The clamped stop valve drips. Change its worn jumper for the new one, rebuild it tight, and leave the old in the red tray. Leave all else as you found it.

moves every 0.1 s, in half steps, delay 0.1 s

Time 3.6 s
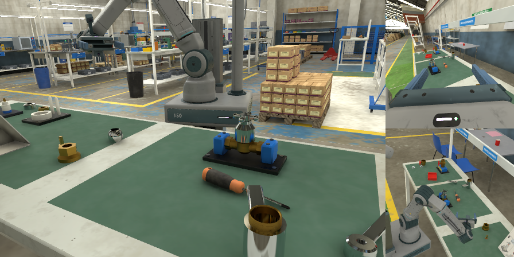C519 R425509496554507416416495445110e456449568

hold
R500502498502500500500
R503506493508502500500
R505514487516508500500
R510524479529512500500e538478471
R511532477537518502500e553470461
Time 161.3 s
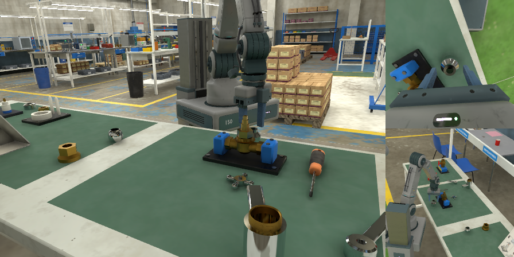C519 R540573447500600500578500563066e535445499

R500536500
R500526500
R500514500
hold
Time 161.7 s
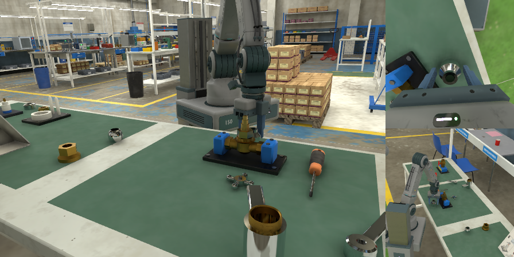C519 R540580447500600500578500563066e535448494

hold
R500500500
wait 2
R500500500500500500460
R500500500500500500460
R500500500500500500460
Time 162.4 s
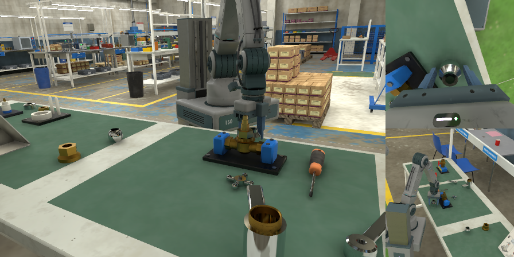C519 R540580447500600500578500563050e535448494

R500500500500500500490
R500486500500486500490
R500458498500460500490
R498428492500436500500
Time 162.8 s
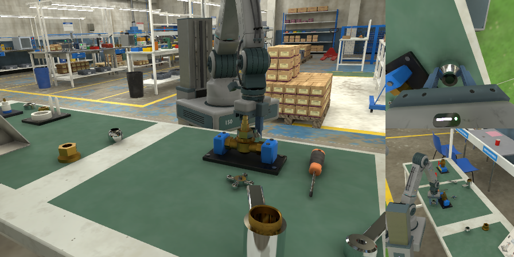C519 R540578447500600500573500568050e534446497

R494408483500422500500
R490404474500414500500
R486408464500406500500
R485420460500402500500
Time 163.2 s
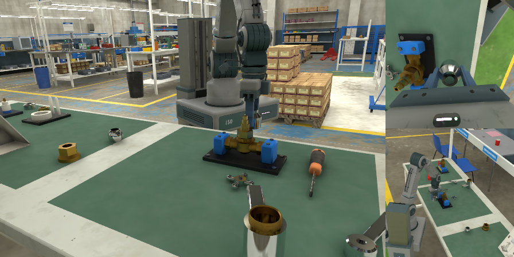C519 R539560443500600500525500597050e529442508

R484434458500398500500
R486446458500396500500
R485456460500396500500
R485464460500398500500
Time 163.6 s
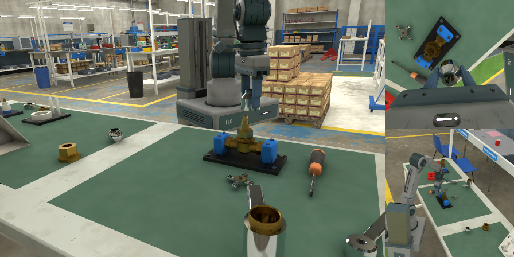C519 R536548435500600500463500593050e527441508

R485472460500398500500
R484484458500396500500
R484502458500396500500
R488516464500410498500
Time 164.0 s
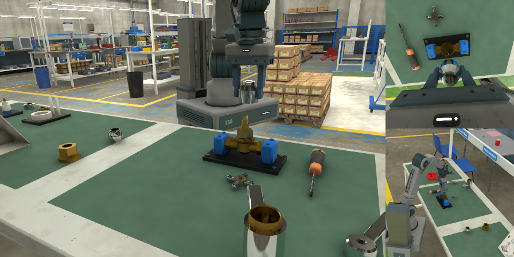C519 R532542426500600500406499535050e523444502

R492522475500434498500e471514472
R494522485498452500500e445518476
R495518489498466500500e431520479
R496508493500482498500e454514488
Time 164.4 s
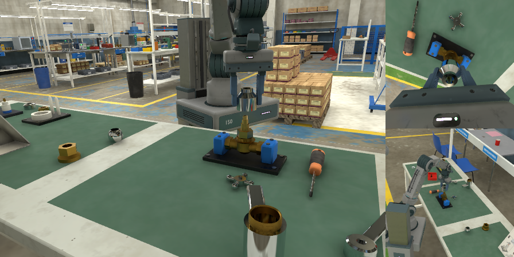C519 R531546421499600500401499490050e513447497

R499502496500494498500e485504495
hold
R500500502
hold
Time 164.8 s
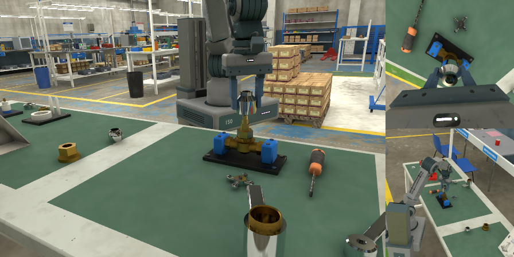C519 R530547421500600500401500485050e511448496

hold
hold
hold
R500518500e490508490
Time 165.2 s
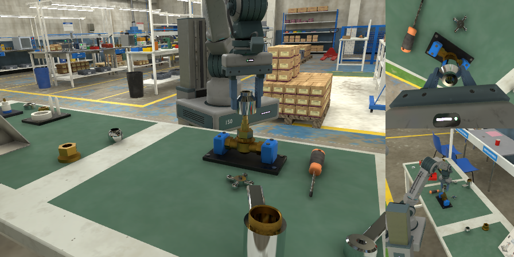C519 R530547421500600500401500485050e511448496

R500538500e485514481
R498550499e486516476
R500548500e493516477
R500544502
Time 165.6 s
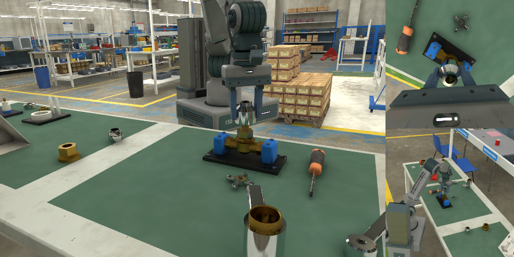C519 R530556421500600500401500485050e509451492

R500540500
R500530500
R500520500
R500514500
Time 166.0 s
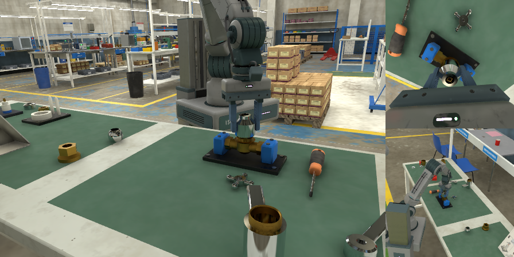C519 R530563421500600500401500485050e508453489

R500512500500508500500
R500508500500546500500
R500504500500588500500
R500504500500612500500
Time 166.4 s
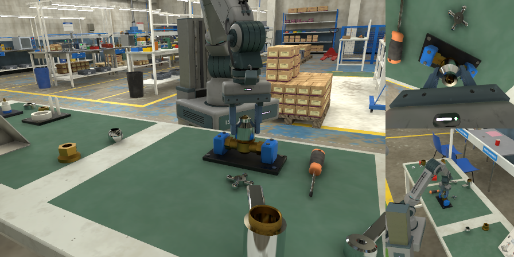C519 R530564421500600500401500515050e511453488

R500504500500618500500
R500506500500620500500
R500506500500620500500
R500506500500620500500
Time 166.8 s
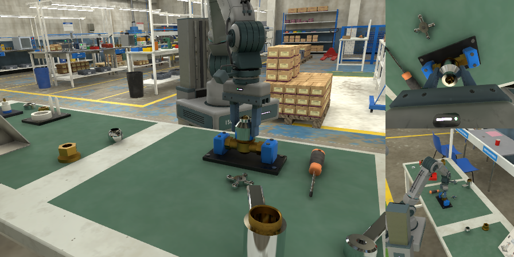C519 R530564421500600500437500577050e516451489

R502506500500618500500
R502506500500618500500
R502506500500618500500
R502506500500620500500
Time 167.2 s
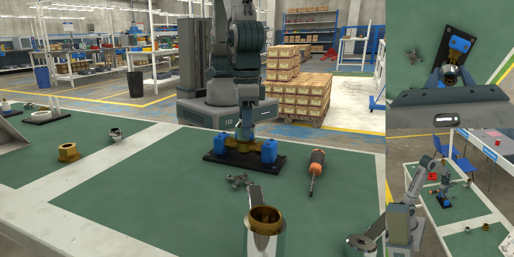C519 R530564421499600500525500597050e524450489

R502506500500620500500
R500506498500620498500
R500506498500618498500
R500506498500618500500
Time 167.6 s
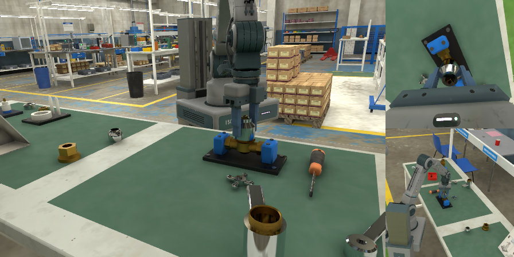C519 R530564421500600500584500555050e529450489

R500506498500618500500
R500506498500620500500
R500506498500620500500
R500506498500620500500
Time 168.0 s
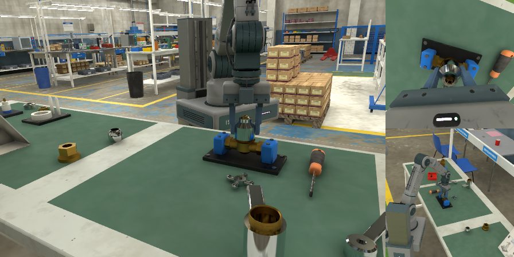C519 R530564421500600500594500465050e537451489

R500506498500618500500
R500506498500618500500
R498506499500620500500
R498506499498620500500
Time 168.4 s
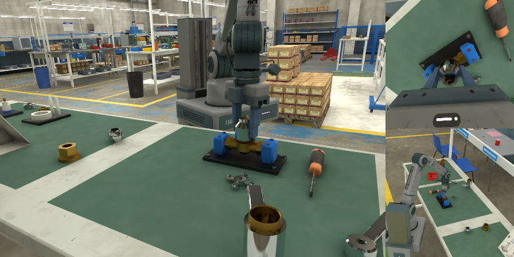C519 R530564421500600500536500407050e543452489

R498506499498620500500
R498506499500618500500
R498506499500618500500
R498504500499618502500e532510497
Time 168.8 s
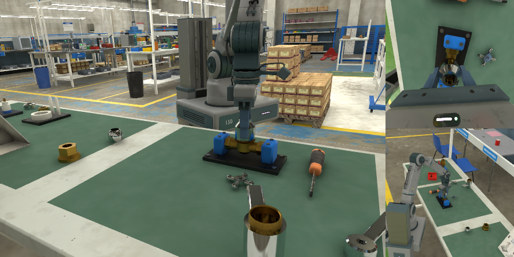C519 R530564421500600500455500411050e550453488

R498504500500620502500
R498504500500620502500
R498504500500620502500
R498504500500618502500
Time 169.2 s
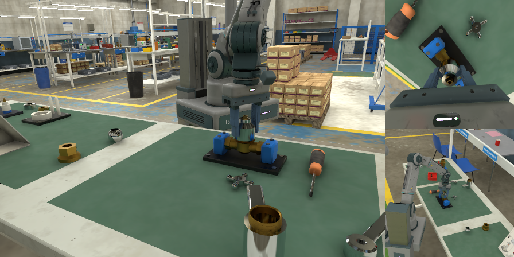C519 R530564420500600500403500474050e557456488

R498504500500610502500
R498504500500572502500
R498504500500530502500
hold
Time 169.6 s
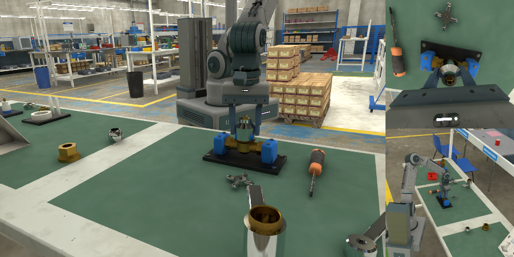C519 R530564420500600500403501526050e563459488

hold
R498504500500502502510
R498504500500502502509
R500502500500492500500
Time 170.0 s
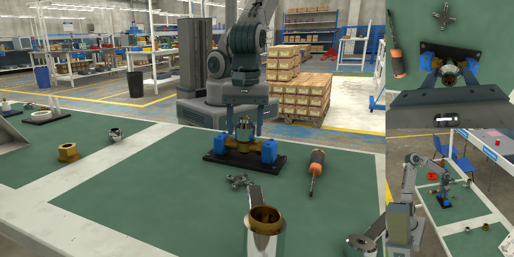C519 R530565420500600500404500527060e563459487

R500500500500454500500
R500500500500412500500
R500500500500390500500
R500500500500386500500
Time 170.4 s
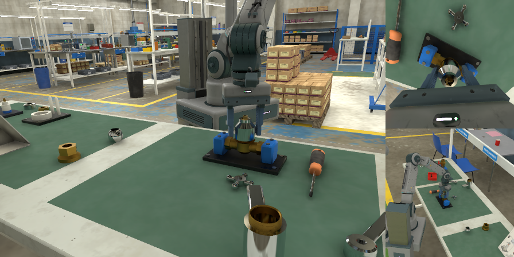C519 R530565421500600500403500476059e558456488

R500500500500386500500
R500500500500386500500
R500498500500386500500
R500500500500386500500
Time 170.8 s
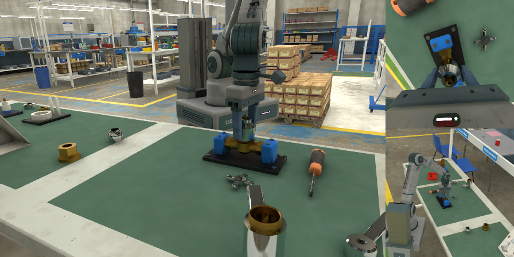C519 R530565421500600500443500418059e552454488

R500500500500386500500
R500500502502386500500
R500500500502386500500
R500500500500386500500
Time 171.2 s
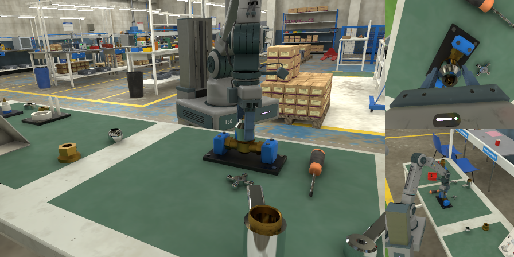C519 R530565421500600500521500402059e545452489

R500500500500386500500
R500500500500386500500
R500500500500386500500
R500500500500386500500
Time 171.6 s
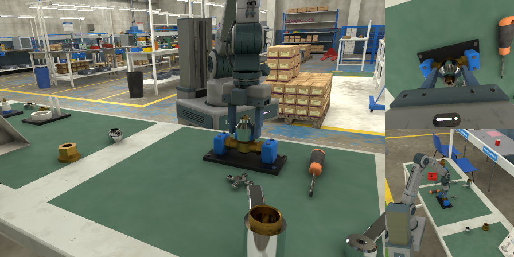C519 R530565420500600500590500457059e537451489

R500500500500386500500
R500500500502386500500
R500500500502386500500
R500500500500386500500
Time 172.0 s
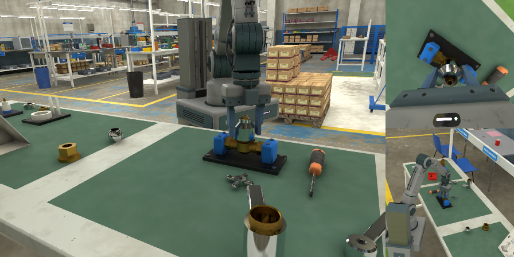C519 R530565421500600500593500536059e531451488

R500500500500386500500
R500500500500386500500
R500500500500384500500
R500500500500386500500
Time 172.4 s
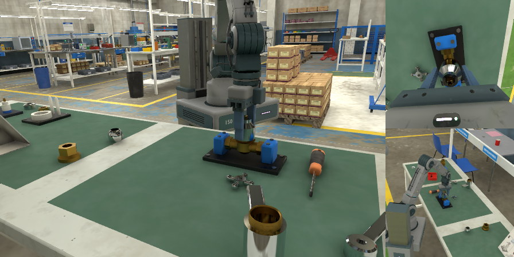C519 R530565420500600500546500589059e526451488

R500500502500386500500
R500500500500386500500
R500500500500386500500
R502500500500386498500
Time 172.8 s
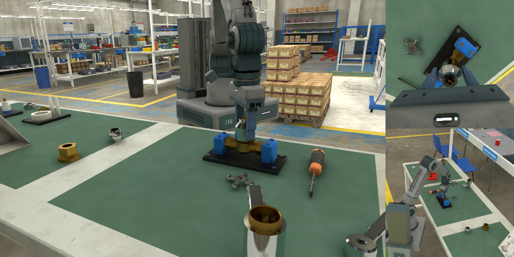C519 R530565421499600500457500591059e519451488

R502500500500386498500
R500500500500386500500
R500500500500386500500
R500500500500392500500
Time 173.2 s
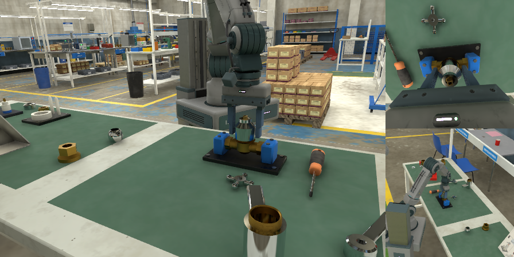C519 R530565421500600500405500531059e512453488

R500500500500430500500
R500500500
hold
hold
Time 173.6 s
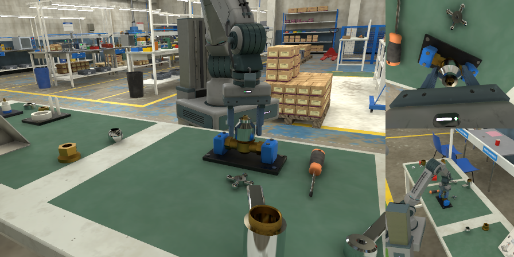C519 R530565421500600500400500500059e510454487

R500500500500500500460
R500500500500500500460
R500500500500500500460
R500500500500500500490
R500500500500508500490
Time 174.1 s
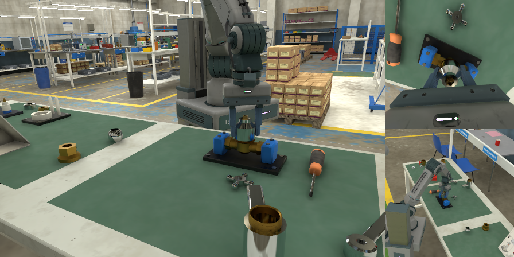C519 R530565421500600500400500500050e510454487

R500500500500546500490
R500500500500590500500
R500500500500612500500
R500500500500616500500
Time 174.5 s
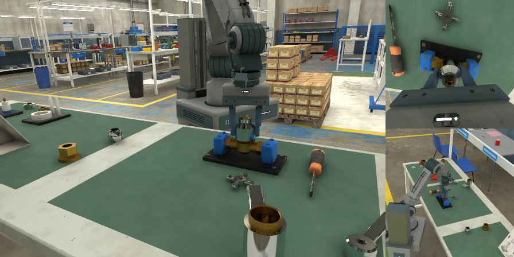C519 R530565421500600500405500531050e512453487

R500500500500618500500
R500500500500618500500
R502500500500618500500
R502500500500618500500
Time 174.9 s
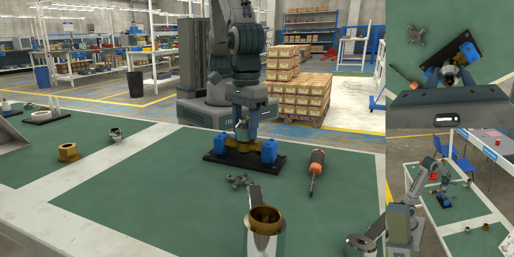C519 R530565421500600500469500595050e521451488

R502500500500616500500
R502500500500616500500
R502500500500618500500
R500500498500618500500
